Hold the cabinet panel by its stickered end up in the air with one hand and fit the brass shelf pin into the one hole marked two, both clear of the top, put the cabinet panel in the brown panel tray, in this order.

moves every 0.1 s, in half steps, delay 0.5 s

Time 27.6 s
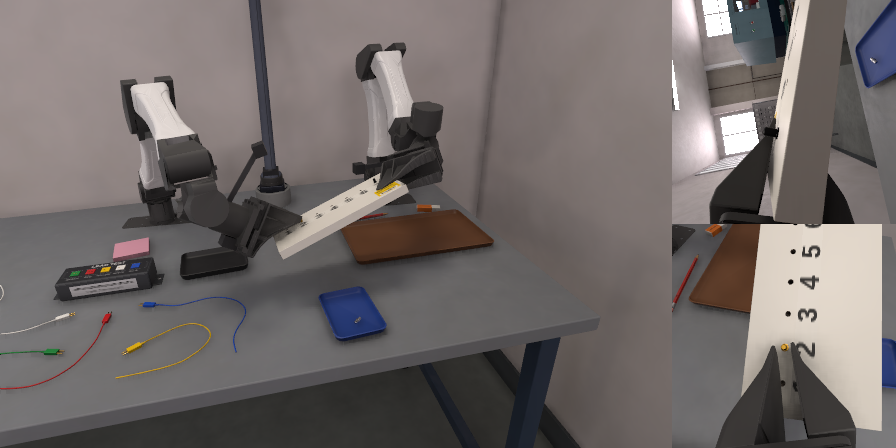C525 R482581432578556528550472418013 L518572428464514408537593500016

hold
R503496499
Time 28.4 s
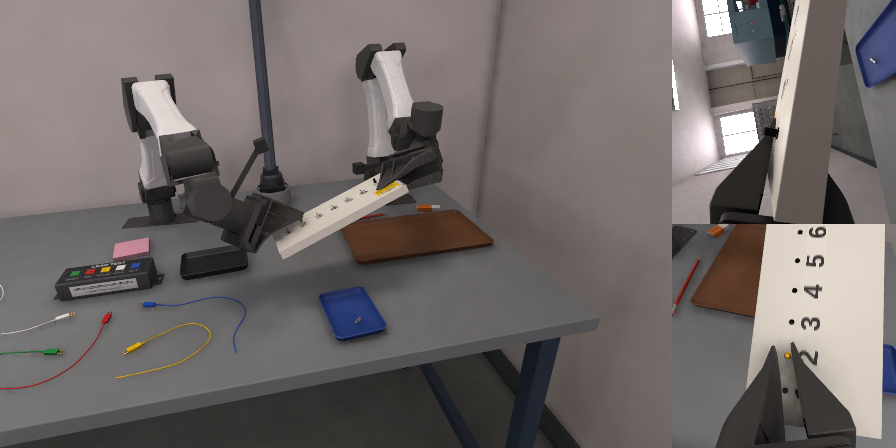C525 R483580433578556528550471419013 L518572428464514408537593500016

hold
hold
R501508498499500502500 L495470497493502510500
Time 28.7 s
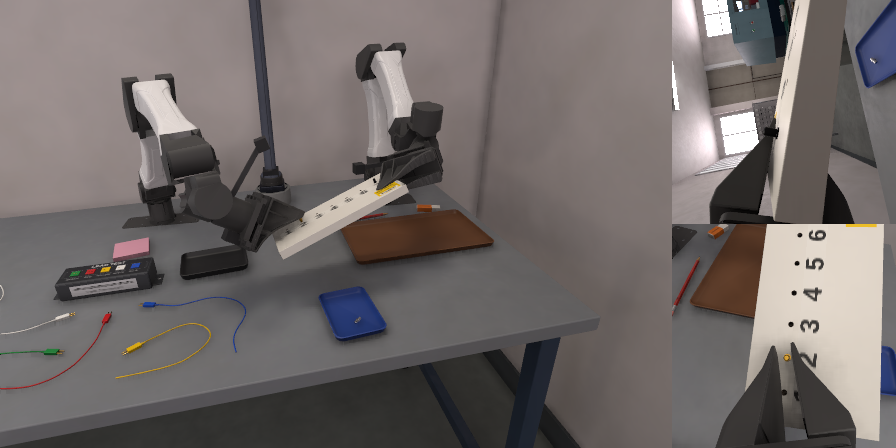C525 R483580433578556528550470419013 L518572428464514408537593500016

R500518496499502506500 L490456497488504514500
R498530492499504511500 L485442499486506517500
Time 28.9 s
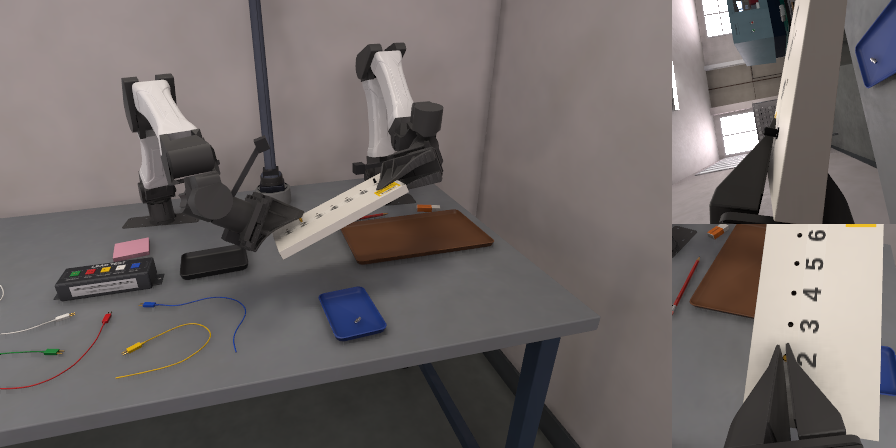C525 R483580433578555528550470419004 L518572428464514408537593500016

R496538491497504514500 L481430501483510523500
R496544491495506518500 L478420502481512526500
R494548490494506519500 L475412505480514528500
R492552489496506520500 L472412505479514530500
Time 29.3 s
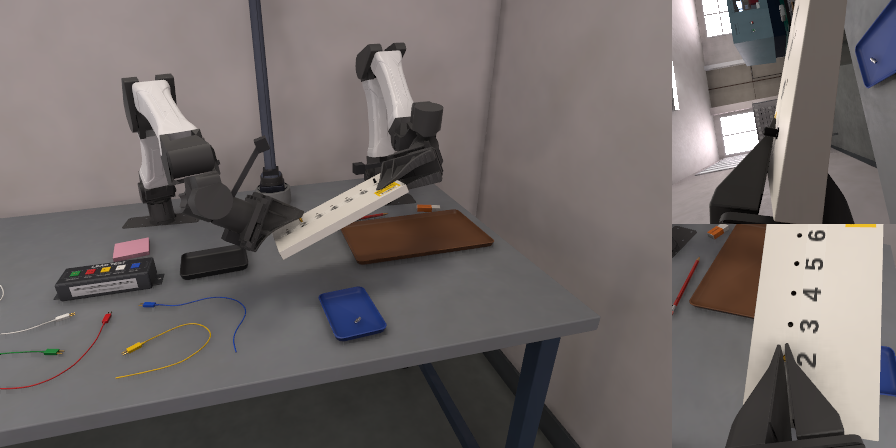C525 R483580433578556528550470419004 L518572428464514408537593500016

L474414506
L475414505
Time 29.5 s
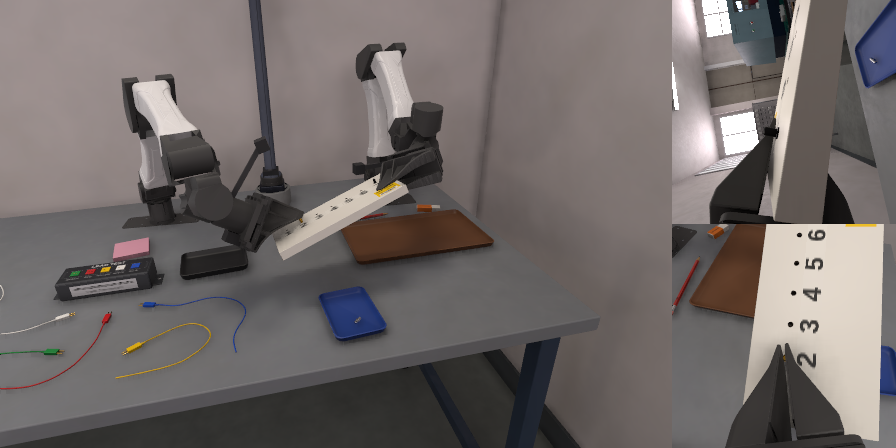C525 R483581433578556528551471419004 L518572428464514408537593500016

hold
hold
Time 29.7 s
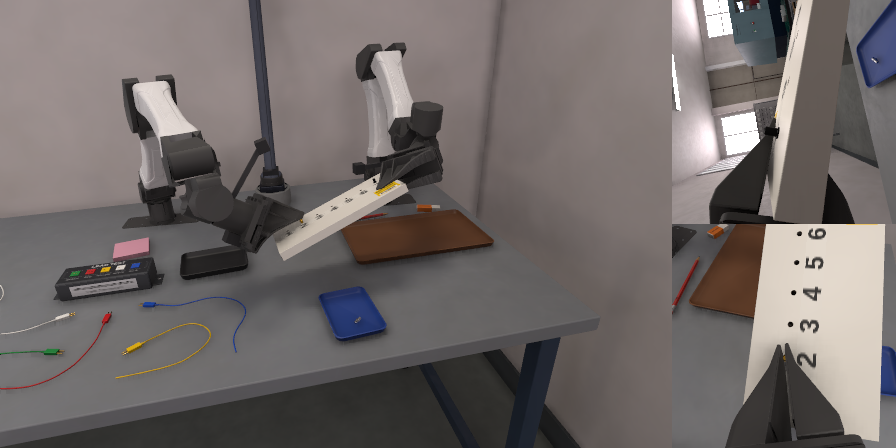C525 R483582433578556528551471419004 L517571428463513408537593499016

R493528492494506515500 L485438506488508523500
R495512497498504508500 L494458506493504517500
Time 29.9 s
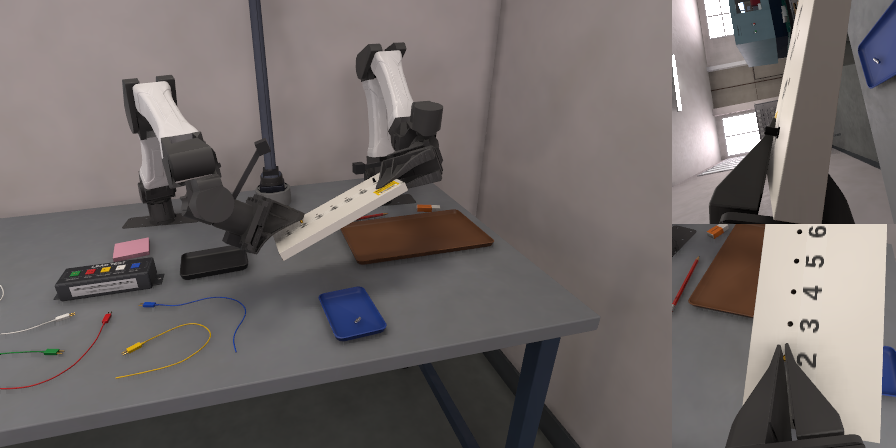C525 R483582433578556529551471419004 L517571428463512408537593498016

R496496500499500502500 L502480505498500508500
R496484500499498497500 L504496505501500503500
R498490499 L501490503
R498500499497500501500 L497482501494502506500
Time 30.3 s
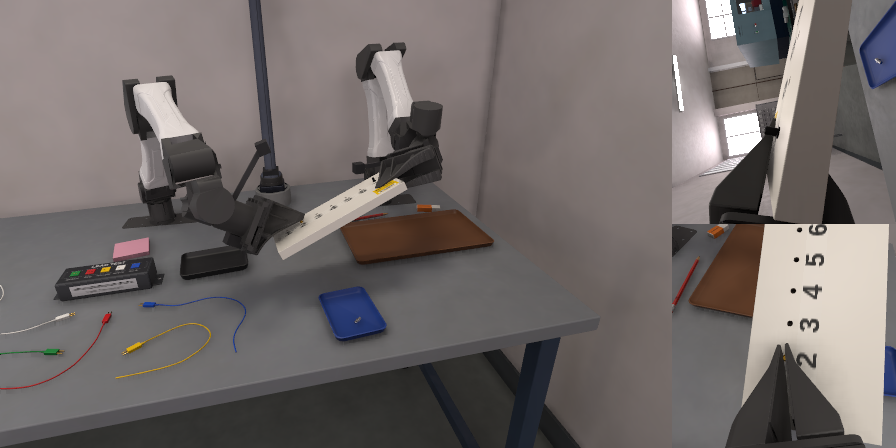C525 R483582433578556529551471419004 L517571428463512408537593498016

R499502497
L496480498
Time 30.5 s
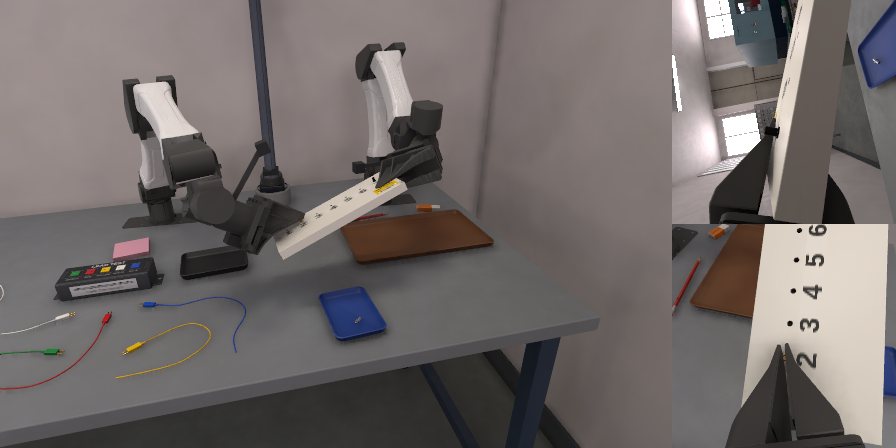C525 R483582433578555529551471419004 L518571428464514408537593499016

hold
hold
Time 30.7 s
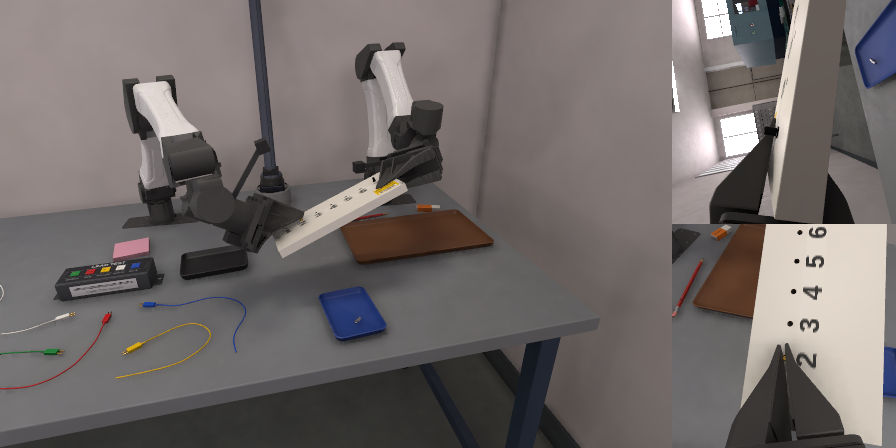C525 R483581433578555530551472419004 L518572428464515408537593500016

R499500497497500501540
R499500497497500501540
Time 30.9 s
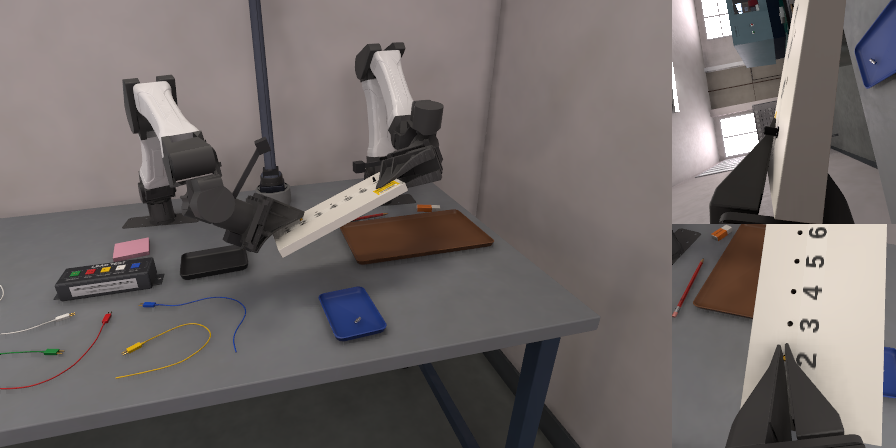C525 R483581433578555530551472419004 L518572429464515408537593500016

R499500497497500501537
hold
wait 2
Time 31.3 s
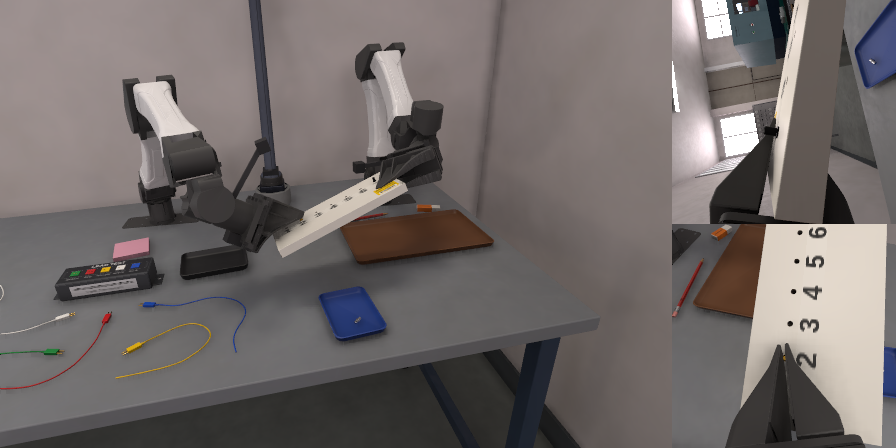C525 R483581433578555530551472419004 L518572429464515408537593500016

R496496498
R493488501
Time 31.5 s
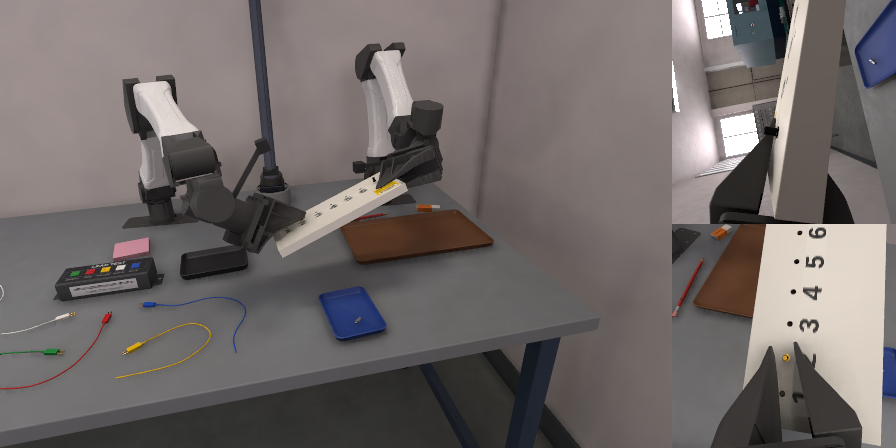C525 R483581433578555530551472419040 L518572429464515408537593500016

R479478509
R459468521
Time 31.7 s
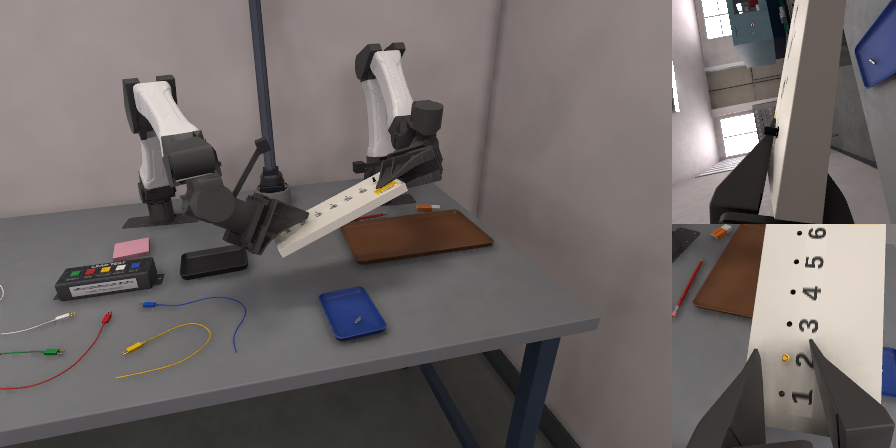C525 R483581433578555529551471419045 L518572429464515408537593500016

R434472537 L508482511500502500500
R413488551 L528484533512502491500
R407500559493494501500 L547484555520504484500
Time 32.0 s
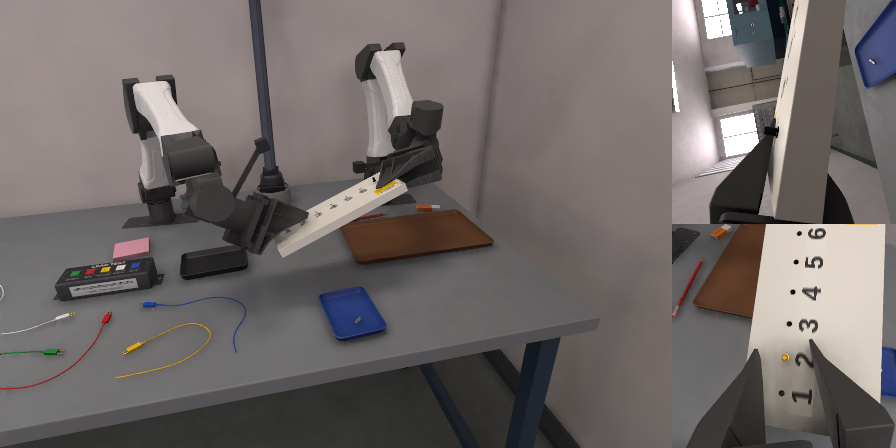C525 R483580433578555529551471419045 L518572429464515408537593500016

R413502555483484502500 L559484571523508483500
R420502550475476505500 L565486581523510487500
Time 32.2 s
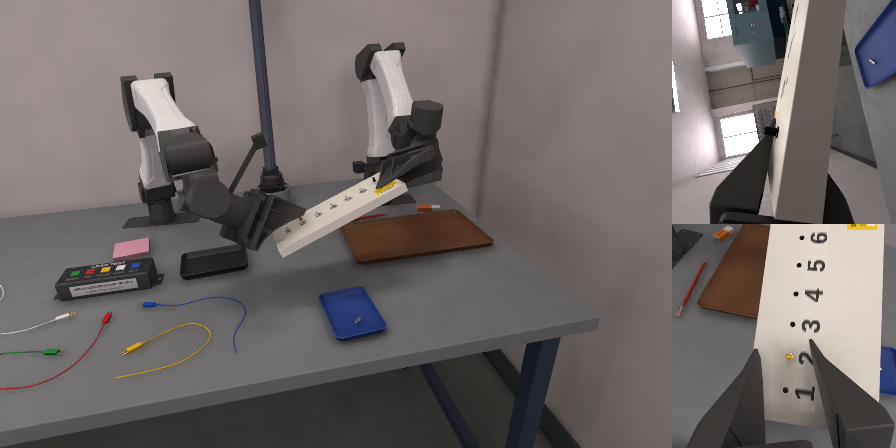C525 R479577434578556529551471419045 L518572429464515408537593500016

R424504548469472506500 L568486585516512495500
R424504548468472508500 L568490589509512505500
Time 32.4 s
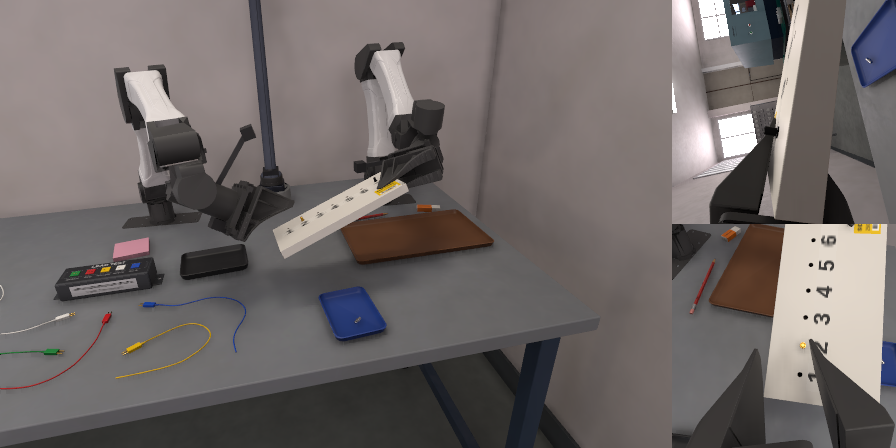C525 R474576437578556529551471419045 L519572430464518408539592503016

R425504546468472508500 L565498590500512513500
R423504545468472508500 L563508589492506519500
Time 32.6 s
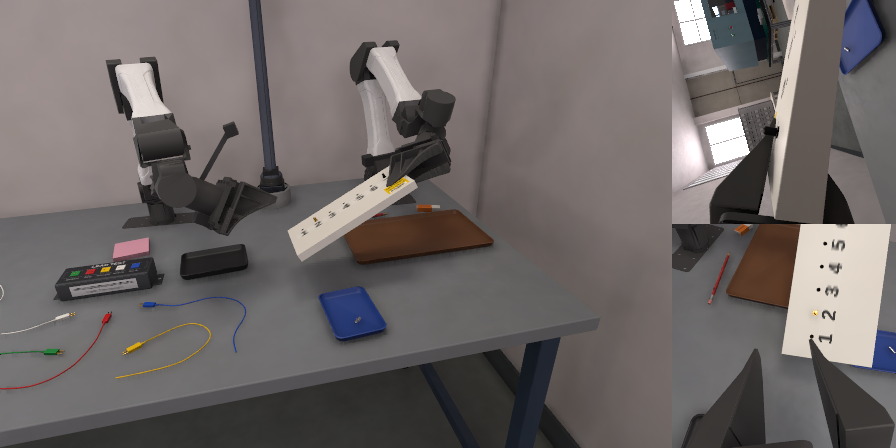C525 R465576443577557529553469421045 L525572436465529411546588511016

R423504545468470508500 L562514583483500523500
R437504536474476506500 L546510566480498524500
